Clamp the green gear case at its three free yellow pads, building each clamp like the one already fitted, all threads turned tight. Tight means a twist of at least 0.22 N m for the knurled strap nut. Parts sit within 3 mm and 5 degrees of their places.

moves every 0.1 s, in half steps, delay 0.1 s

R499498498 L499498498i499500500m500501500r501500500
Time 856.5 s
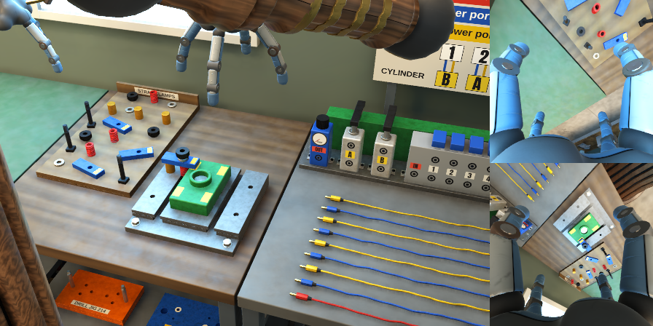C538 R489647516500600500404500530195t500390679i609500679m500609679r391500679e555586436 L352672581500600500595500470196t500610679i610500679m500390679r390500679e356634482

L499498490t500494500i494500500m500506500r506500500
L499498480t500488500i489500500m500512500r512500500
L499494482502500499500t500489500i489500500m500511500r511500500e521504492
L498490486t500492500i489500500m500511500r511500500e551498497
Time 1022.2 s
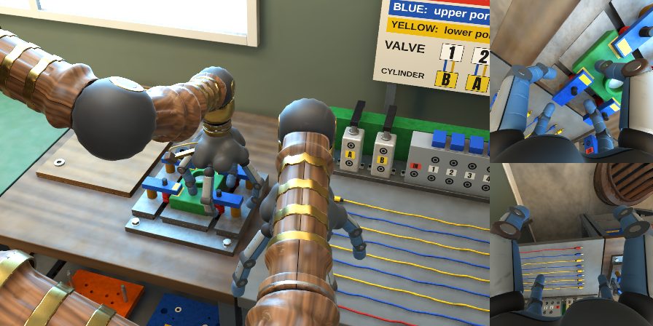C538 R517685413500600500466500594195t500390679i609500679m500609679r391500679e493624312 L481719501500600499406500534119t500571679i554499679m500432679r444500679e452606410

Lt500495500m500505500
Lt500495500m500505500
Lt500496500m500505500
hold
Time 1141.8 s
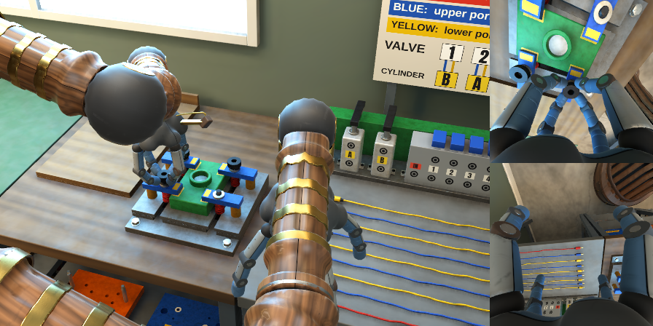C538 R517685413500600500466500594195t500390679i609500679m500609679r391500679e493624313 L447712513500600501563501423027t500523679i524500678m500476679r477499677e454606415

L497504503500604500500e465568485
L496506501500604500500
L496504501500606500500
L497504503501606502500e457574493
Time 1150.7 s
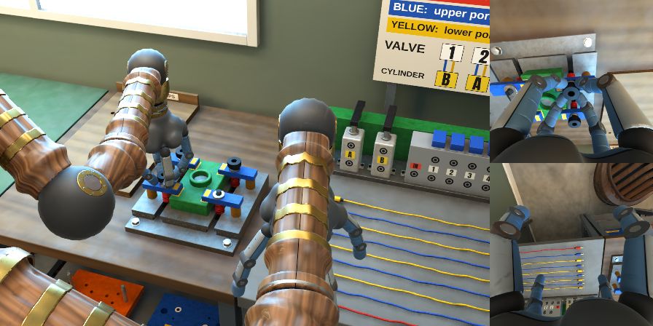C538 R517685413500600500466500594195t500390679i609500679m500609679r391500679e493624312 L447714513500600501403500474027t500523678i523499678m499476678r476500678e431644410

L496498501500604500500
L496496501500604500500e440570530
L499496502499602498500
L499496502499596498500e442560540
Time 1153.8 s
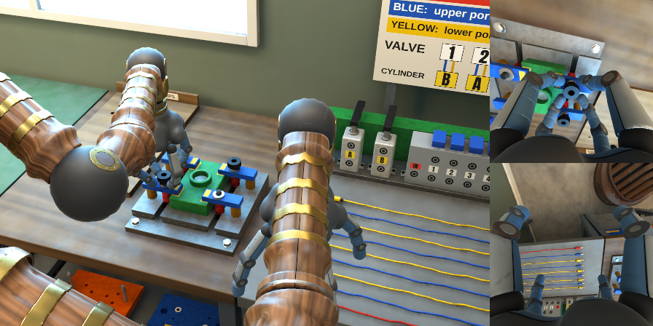C538 R517685413500600500466500594195t500390679i609500679m500609679r391500679e493624312 L447713513501600501426501432042t500530679i530500679m500469679r469500679e439633409

L499498502500396500500
L496500501500396500500
L496500501500396500500e540428518
L498498501500396500500
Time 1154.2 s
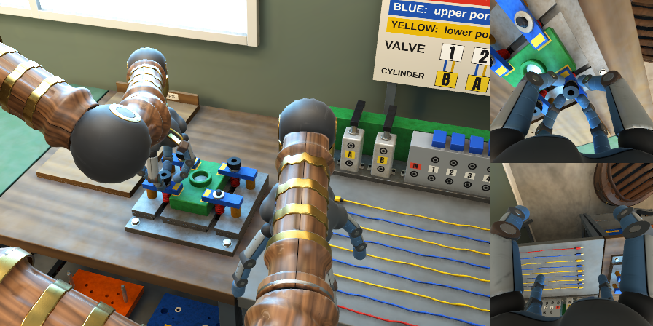C538 R517685413500600500466500594195t500390679i609500679m500609679r391500679e493624312 L447713513500600501497501400042t500530679i530500679m500470679r469500679e448618412

L498498501500396500500
L498498501500396500500
L496498501500396500500e529436530
L496500501500396500500
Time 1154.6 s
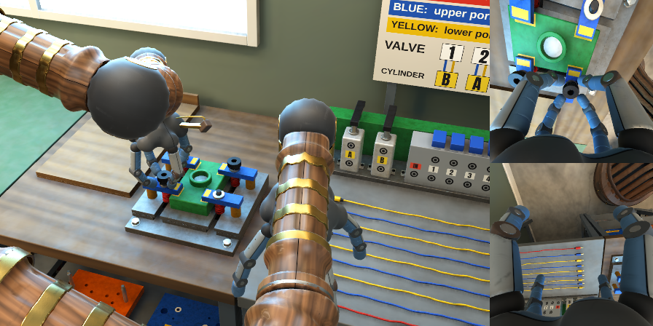C538 R517685413500600500466500594195t500390679i609500679m500609679r391500679e493624312 L447713513500600501569500428042t500530679i530500679m500470679r469500679e456603417

L498500501500396500500
L498498501500394500500e522440538
L498498501499394498500
L498498501499396498500
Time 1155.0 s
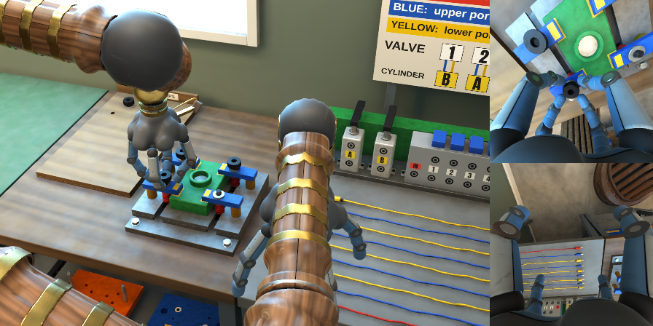C538 R517685413500600500466500594195t500390679i609500679m500609679r391500679e493624312 L447713513500600500600500500042t500530679i530500679m500470679r469500679e461589425

L496498501500396500500e518442545
L496498501500396500500
L498498501500396500500
L498500501500396500500
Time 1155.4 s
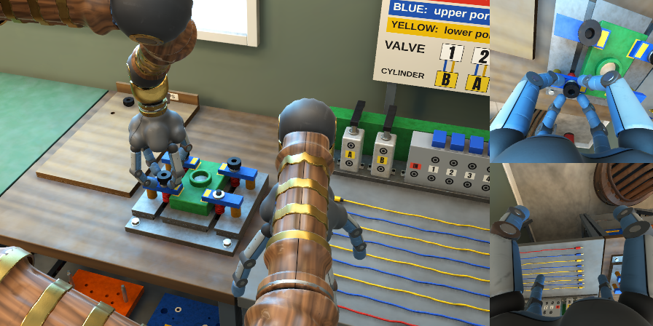C538 R517685413500600500466500594195t500390679i609500679m500609679r391500679e493624312 L447713513501600501570499571042t500530679i530500679m500470679r469500679e465577434

L498500501500396500500
L498498501500404500500e506452552
L499498502500440500500
hold
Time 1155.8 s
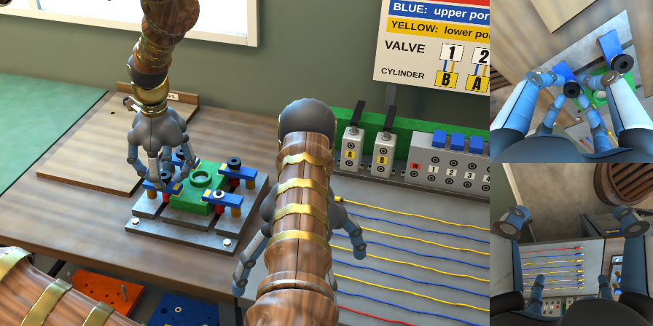C538 R517685413500600500466500594195t500390679i609500679m500609679r391500679e493624312 L447713513500600501504499600042t500530679i530500679m500470679r469500679e466566444

L496500501498498501500
hold
hold
hold
hold
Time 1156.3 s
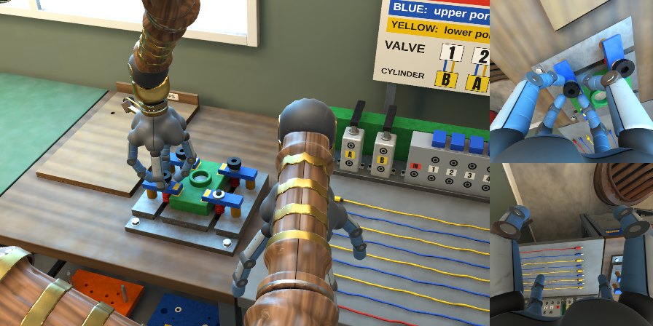C538 R517685413500600500466500594195t500390679i609500679m500609679r391500679e493623312 L447713513500600501501499600042t500530679i530500679m500470679r469500679e466565447

L496502501
hold
L496502501
hold
hold
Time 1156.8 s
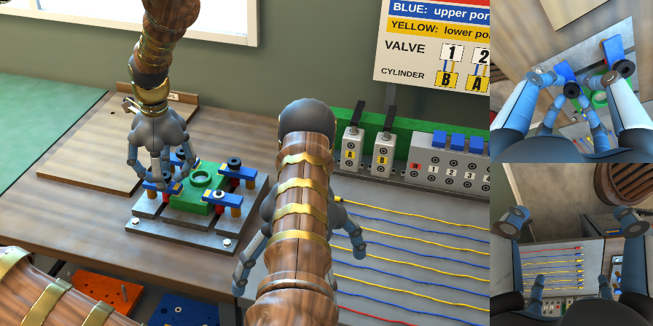C538 R517685413500600500466500594195t500390679i609500679m500609679r391500679e493623312 L447713513500600501501499600042t500530679i530500679m500470679r469500679e466565447

hold
Lt500495500i495500500m500506500r505500500
L496498501500502500500
L496498501500504500500t500495500i495500500m500506500r505500500
L498500501500506500500t500495500i495500500m500506500r505500500
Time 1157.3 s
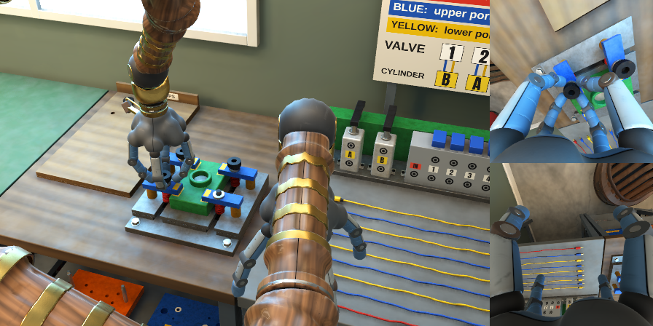C538 R517685413500600500466500594195t500390679i609500679m500609679r391500679e493623312 L447713513500600501502499600033t500526679i527500679m500474679r473500679e466565447

L498502501500518500500t500499500i495500500m500501500r505500500
L498502501500536500500t500496498i495500498m500506497r505500498
L498504501500566500500t500488493i485501491m501517490r516500491
L496502501500592500500t500481489i475501484m501527484r525499484
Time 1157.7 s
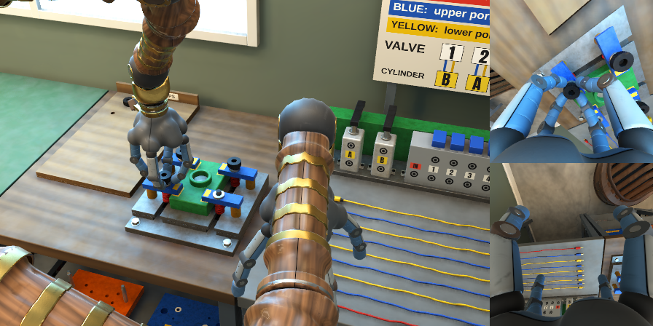C538 R517685413500600500466500594195t500390679i609500679m500609679r391500679e493623312 L447713513500600501523499597030t500525679i524499679m499476679r475501679e466567444

L496500501500602500500t500480488i472501482m501530482r528499482
L496500501500604500500i473501483r527499483
L496500501500604500500t500481490e489550459
L496498501500604500500i473502484
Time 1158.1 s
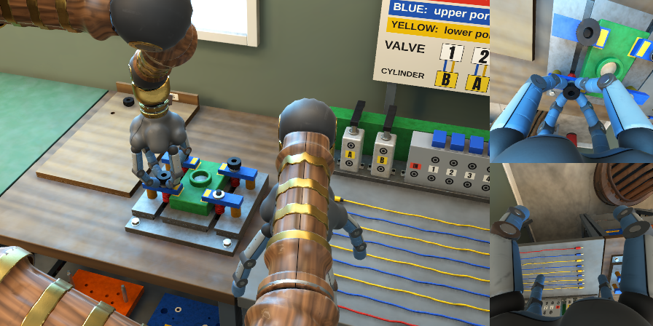C538 R517685413500600500466500594195t500390679i609500679m500609679r391500679e493623312 L447714513500600501584500554027t500523678i523499678m499477679r477501678e465579433

L496498501500602500500
L498498501500602500500
L496500501500604500500
L496500501500604500500
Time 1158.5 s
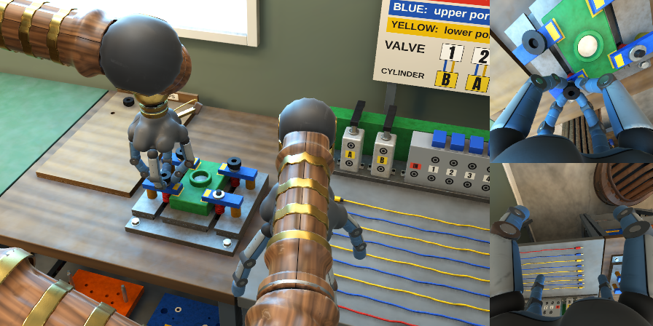C538 R517685413500600500466500594195t500390679i609500679m500609679r391500679e493624312 L447714513500600501598500479027t500523678i523499678m499477679r477501678e461590424

L497500503500604500500
L497500503500604500500e475560476
L496498501500602500500
L496498501500602500500
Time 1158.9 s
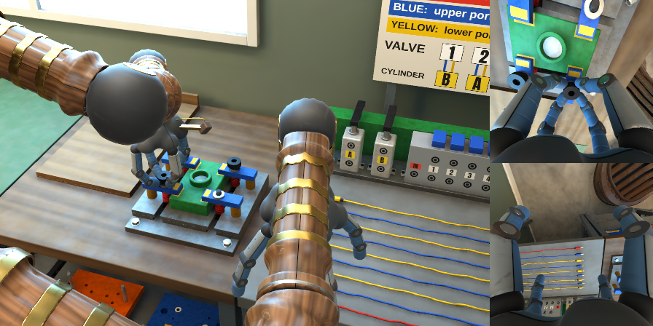C538 R517685413500600500466500594195t500390679i609500679m500609679r391500679e493624312 L447714513500600501554501416027t500524678i523499678m499477679r477501678e455604416

L498498501500604500500e468564482
L496498501501604502500
L497498503501604502500t500481489i473502484m502528483r527498484
L497498503500604500500
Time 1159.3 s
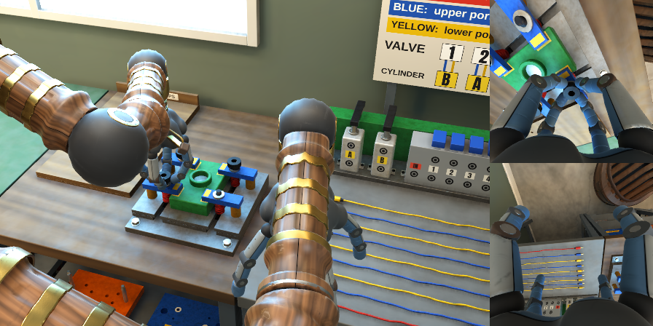C538 R517685413500600500466500594195t500390679i609500679m500609679r391500679e493624312 L447714513500600501478501402027t500524678i523499678m499477679r477501678e448619411

L496498501498602501500e460568496
L496498501500602500500
L497498503500604500500e453570502
L497498503500604500500
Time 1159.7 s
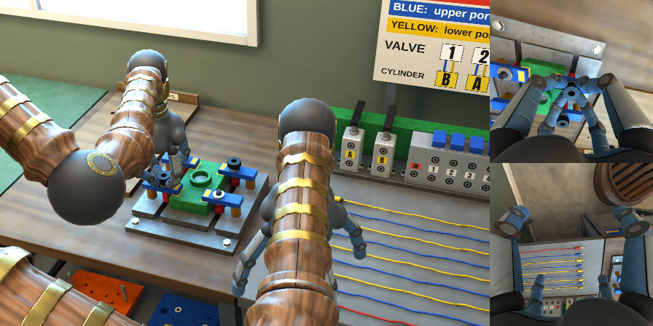C538 R517685413500600500466500594195t500390679i609500679m500609679r391500679e493624312 L447714513500600501415501447027t500523678i523499678m500477679r477500678e437635409

L498498501500602500500
L496498501500602500500e444570517
L497498503500604500500
L497498503500604500500
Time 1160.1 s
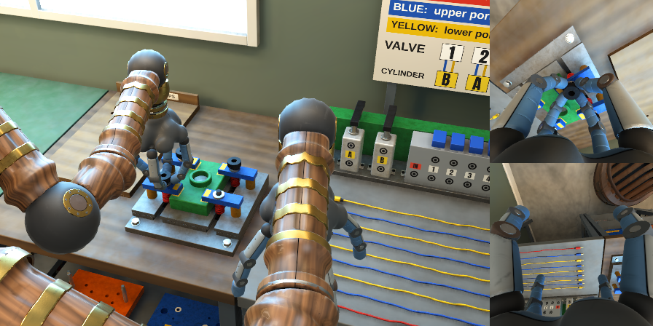C538 R517685413500600500466500594195t500390679i609500679m500609679r391500679e493624312 L447714513500600501403500522027t500523678i523499678m500477679r477500678e425651411

L496498501500602500500e439568535
L496498501500596500500
L496498501500560500500
hold
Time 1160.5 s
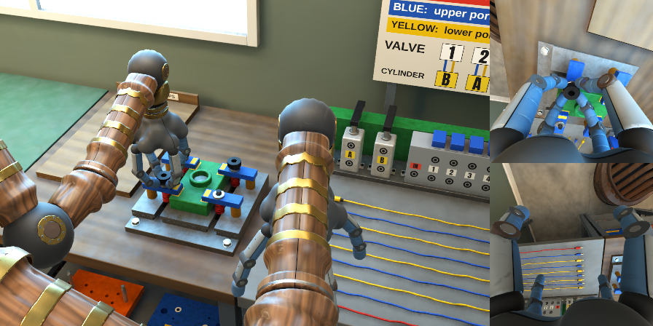C538 R517685413500600500466500594195t500390679i609500679m500609679r391500679e493624312 L447714513500600501442499582027t500523678i523499678m500477679r477500678e410666417

hold
hold
L499498502500500500500
Lt500485492i479502488m501522488r521498488e509494502
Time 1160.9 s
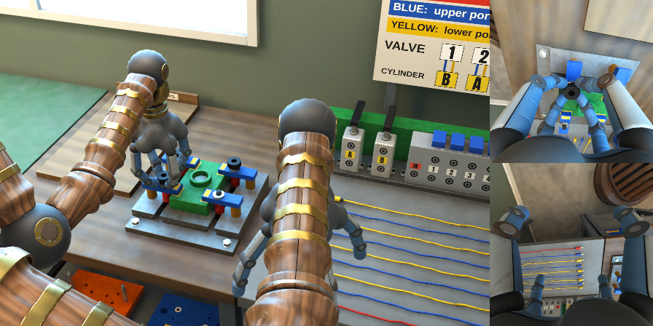C538 R517685413500600500466500594195t500390679i609500679m500609679r391500679e493624312 L447714513500600501444499583027t500523678i523500678m500477679r477500678e409668418

Lt500495498i493501497m500508497r507499497e515488496
L496498501t500501500i501500500m500499500r499500500e519484493
L496498501500498500500t500501500i501500500r499500500
L496498501500494500500t500501499i501500499m500499499r499500499
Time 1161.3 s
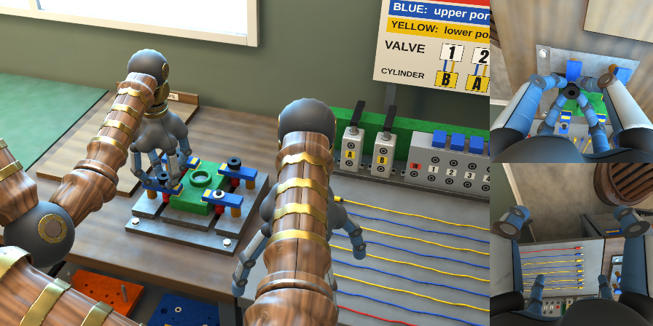C538 R517685413500600500466500594195t500390679i609500679m500609679r391500679e493624312 L447714513500600501444499583031t500525679i525499679m500475679r475500679e411666417

L498498501500488500500t500502499i502500499m500498499r498500499
L498498501499476498500t500504500i504500500m500495500r496500500
L496500501499444498500t500505500i504500500m500495500r495500500
L496500501500412500500t500503500r497500500e563436473
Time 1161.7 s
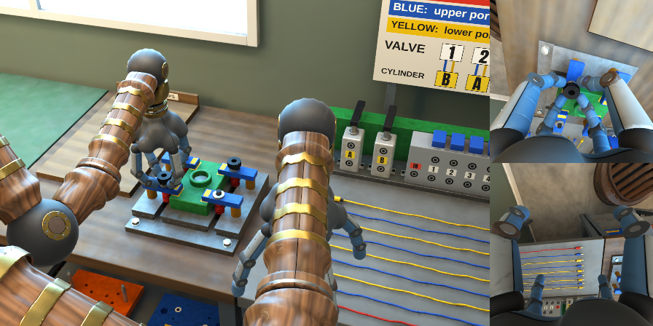C538 R517685413500600500466500594195t500390679i609500679m500609679r391500679e493623312 L447714513501600501432500573038t500529678i528499678m500472679r472500678e413663416

L500498500500398500500t500501500i502500500
L500498500500394500500
L498500501500394500500e566424484
L497498503500396500500
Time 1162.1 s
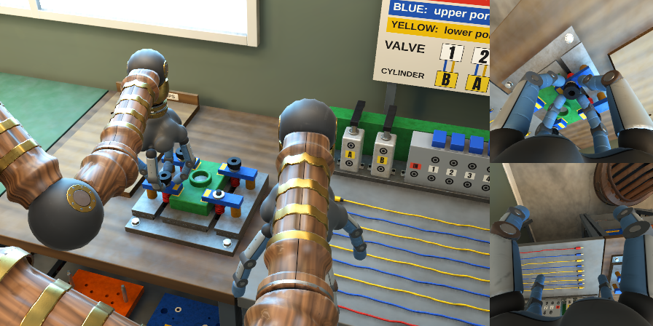C538 R517685413500600500466500594195t500390679i609500679m500609679r391500679e493623312 L447714513501600500400501505042t500531678i530499678m500469679r470500678e427649411

L497498503500396500500
L498498501500396500500e552424501
L498500501500396500500
L498500501500396500500e548426508
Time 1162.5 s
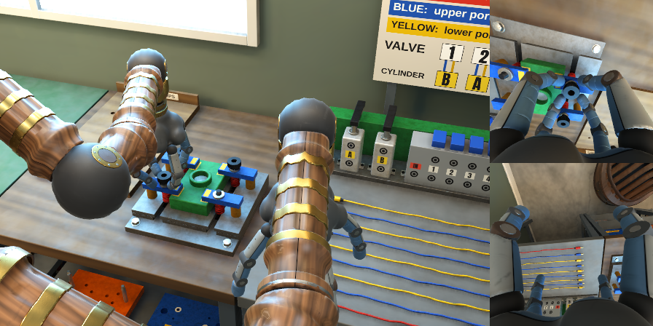C538 R517685413500600500466500594195t500390679i609500679m500609679r391500679e493623312 L447714513501600500427501432042t500531679i531499678m500469679r470500678e440632410

L498498501500396500500
L498496501500396500500
L496498501500396500500e538430519
L496500501500396500500
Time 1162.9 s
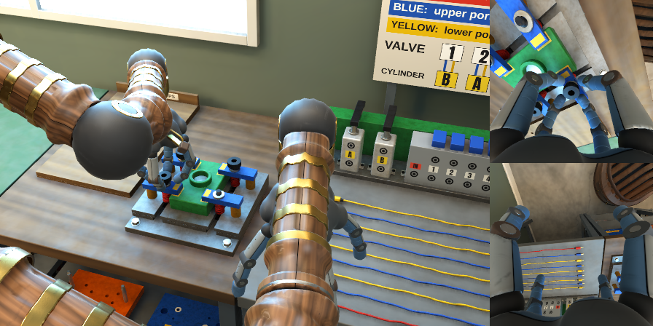C538 R517685413500600500466500594195t500390679i609500679m500609679r391500679e493624312 L447714513501600500497500400042t500531679i531499678m500469679r470500678e449617413

L496500501500396500500
L498498501500396500500e532432529
L498498501500396500500
L498498501500396500500
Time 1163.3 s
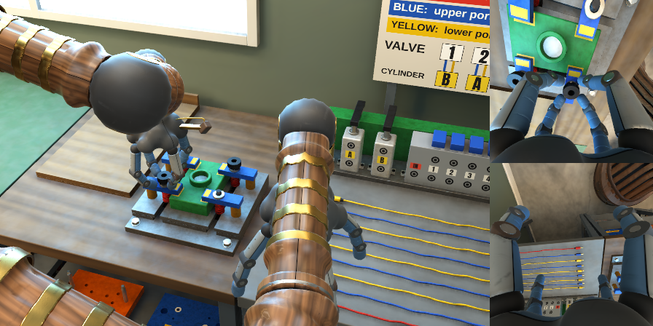C538 R517685413500600500466500594195t500390679i609500679m500609679r391500679e493624312 L447714513500600501570500428042t500531679i531499678m500469679r470500678e457602418

L498498501500396500500e524436535
L498498501500394500500
L499500502499394498500
L496500501500396500500
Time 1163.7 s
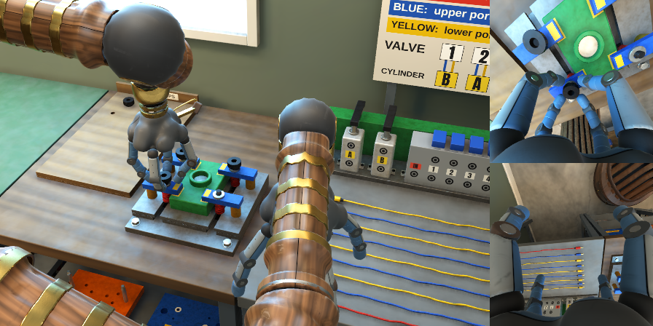C538 R517685413500600500466500594195t500390679i609500679m500609679r391500679e493623312 L447714513500600501600500500042t500531679i531499678m500469679r470500678e462588426

L496498501500396500500e516446545
L498498501500396500500
L498498501500396500500
L498500501500396500500e509450556
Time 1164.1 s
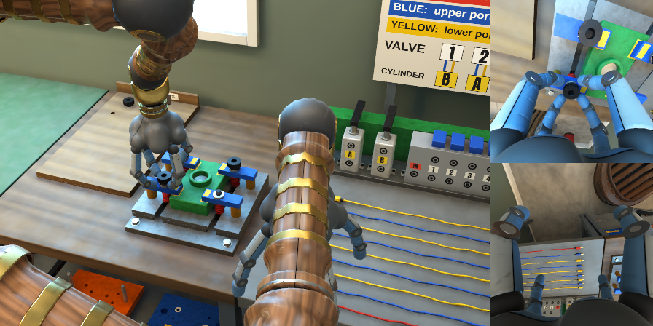C538 R517685413500600500466500594195t500390679i609500679m500609679r391500679e493623312 L447714513500600501570499572042t500531679i531499678m500469679r470500678e465576436

L496498501499396498500
L496498501499404498500
L498498501500440500500
hold
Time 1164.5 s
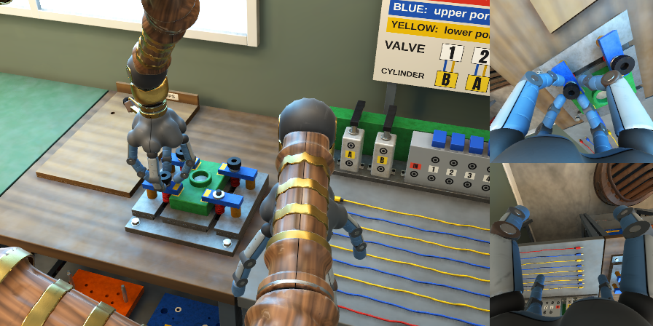C538 R517685413500600500466500594195t500390679i609500679m500609679r391500679e493624312 L447714513501600501504499600042t500531679i531499678m500469679r470500678e466565447

L498500501498498501500
hold
L496500501500500500500
hold
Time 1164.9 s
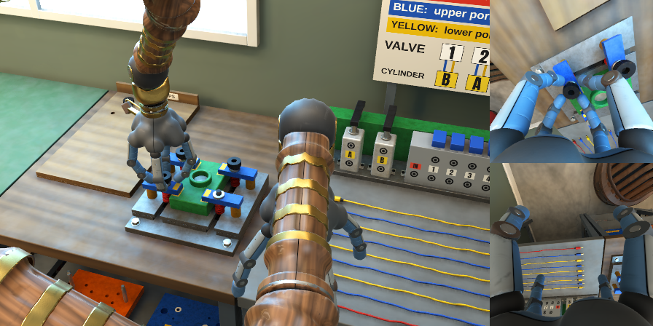C538 R517685413500600500466500594195t500390679i609500679m500609679r391500679e493624312 L447714513500600501501499600042t500531679i531499678m500469679r470500678e467564448

Lt500498500i498501500m500503500r501500500
Lt500496500i496501500m500505500r504500500
L498498501500502500500t500496500
L498500501500504500500t500496500i496500500m500505500r504500500
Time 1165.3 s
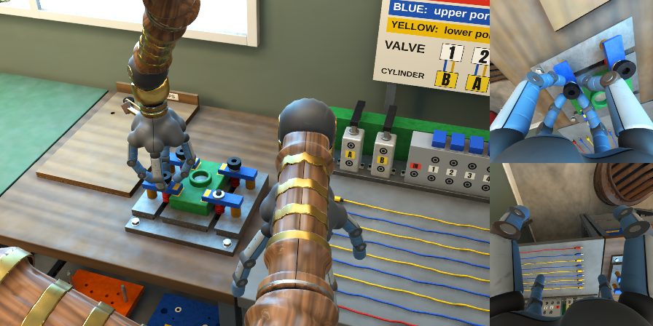C538 R517685413500600500466500594195t500390679i609500679m500609679r391500679e493624312 L447714513500600501501499600036t500528679i528500678m500472679r472500678e466564448

L498500501500508500500t500496500i496500500m500505500r504500500
L496502501500520500500t500501500i496500500m500505500r504500500e500518485
L496502501500536500500t500501500i501500500m500500499r501500500e497544459
L496502501500564500500t500492496i490500495m501511494r509500495e494560439
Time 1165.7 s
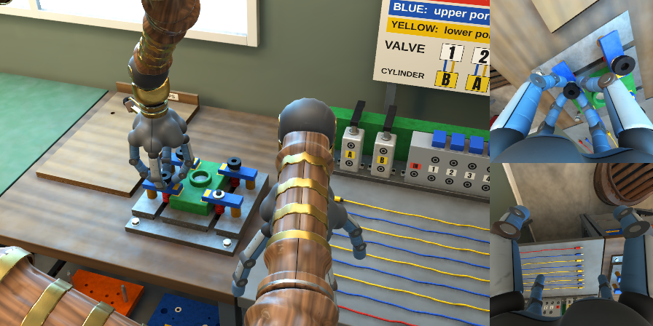C538 R517685413500600500466500594195t500390679i609500679m500609679r391500679e493624312 L447714513500600501512499599032t500527679i525500679m499475680r475500679e466566446

L496502501500590500500t500484493i480500489m501522488r520500489
L496500501500602500500t500479489i472500483m501529483r527499483
L497498503500604500500r526499484
L497498503500604500500i474501484
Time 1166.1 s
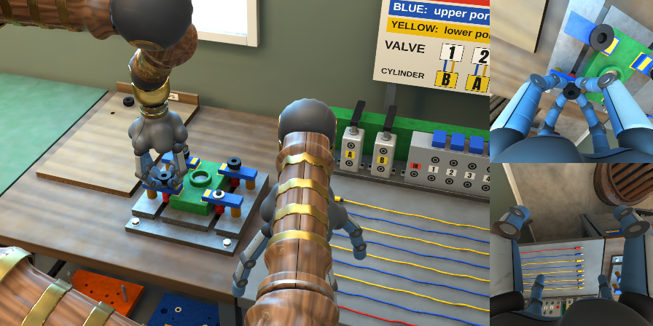C538 R517685413500600500466500594195t500390679i609500679m500609679r391500679e493624312 L447714513500600501572500570027t500524678i524499678m499477678r477501677e465578434

L498498501500604500500i474501485e483556461
L498500501500604500500
L496500501500602500500
L496498501500602500500e478560471
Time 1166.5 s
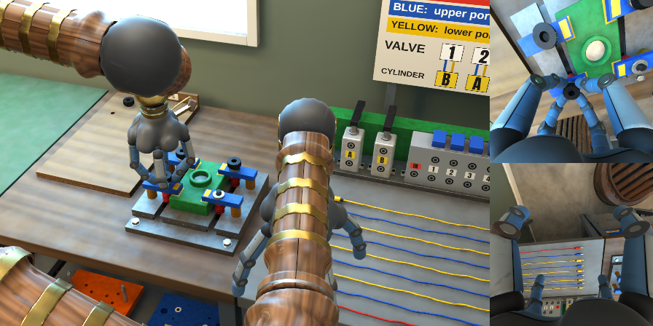C538 R517685413500600500466500594195t500390679i609500679m500609679r391500679e493624312 L447714513500600501600500498027t500524678i523499678m499477678r477500677e461591424

L496498501500604500500
L496498501500604500500
L496498501500602500500e473560478
L496498501500602500500
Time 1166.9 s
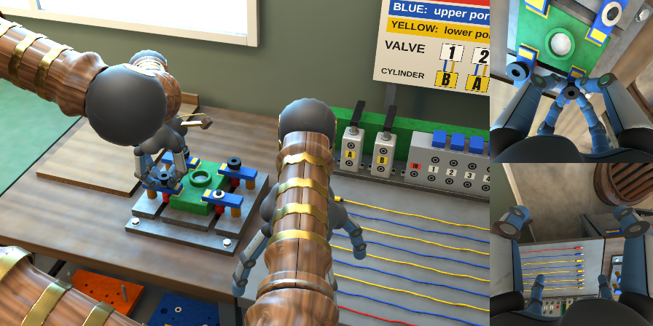C538 R517685413500600500466500594195t500390679i609500679m500609679r391500679e493623312 L447714513500600501569501428027t500524678i523499678m499477678r477500677e455605416

L498498501500604500500
L499498502500604500500
L497498503498604501500e464568491
L496498501499604502500
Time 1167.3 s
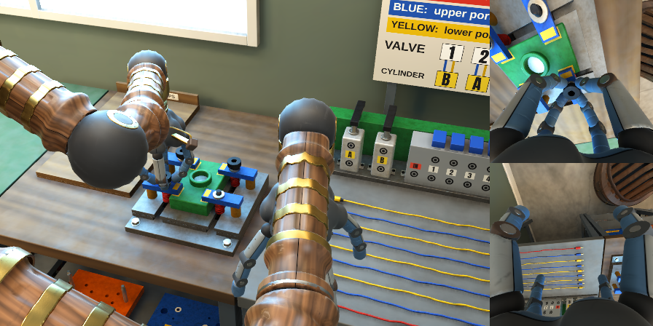C538 R517685413500600500466500594195t500390679i609500679m500609679r391500679e493624312 L447714513500600501498501400027t500524678i523499678m499477678r477500677e447620411

L496498501500602500500
L496498501500594500500e460562498
L496498501500586500500e473540501
L496498501500588500500r525498485e474538505
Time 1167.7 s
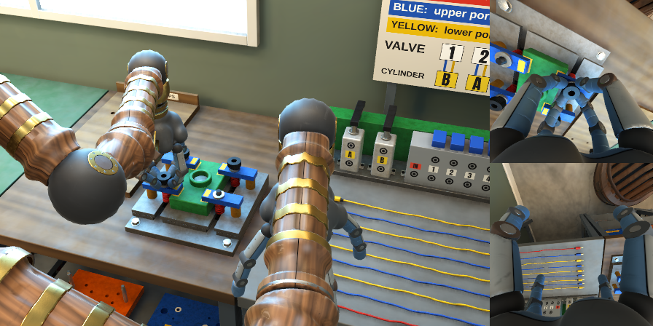C538 R517685413500600500466500594195t500390679i609500679m500609679r391500679e493624312 L447714513500600501431501428027t500524678i523499678m499477678r477500677e438634409

L497498503500596500500
L497498503500600500500
L496498501500602500500e446570514
L496498501500604500500
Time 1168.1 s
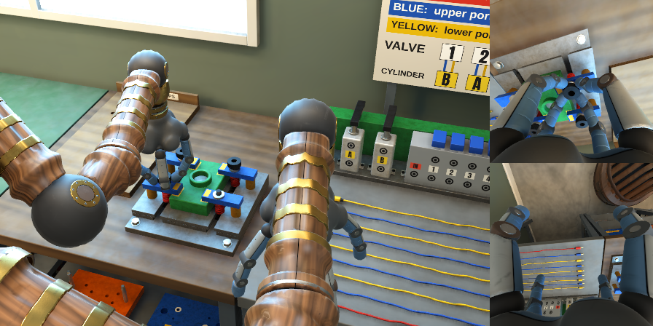C538 R517685413500600500466500594195t500390679i609500679m500609679r391500679e493624312 L447714513500600501400500493027t500524678i523499678m499477678r477500677e429646410

L498498501500604500500
L497498503500602500500e436568533
L497496503500602500500
L496496501500580500500
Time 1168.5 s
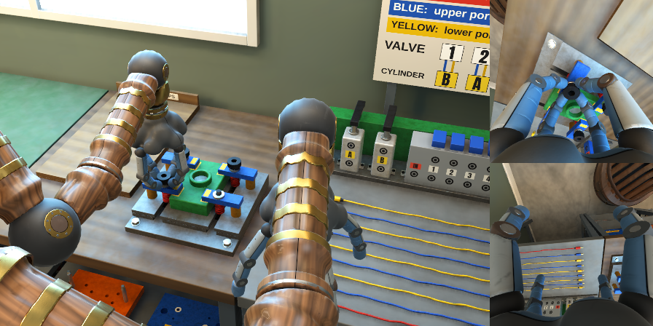C538 R517685413500600500466500594195t500390679i609500679m500609679r391500679e493623312 L447714513500600501424499565027t500524678i523499678m499477678r477500677e414662415

L496498501500538500500
hold
L498496501499500498500
hold
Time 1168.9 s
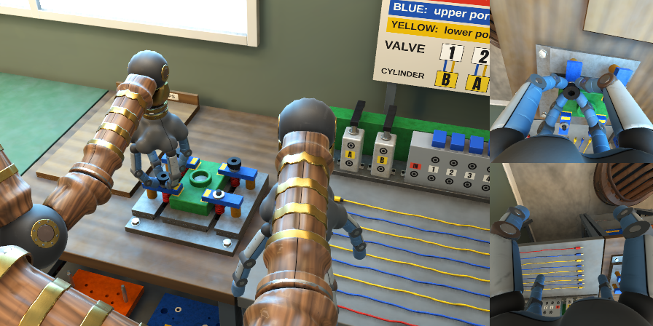C538 R517685413500600500466500594195t500390679i609500679m500609679r391500679e493623312 L447714513500600501445499583027t500524678i523499678m499477678r477500677e407669420

hold
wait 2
L496494501500500500500e511496501
hold
L498494501
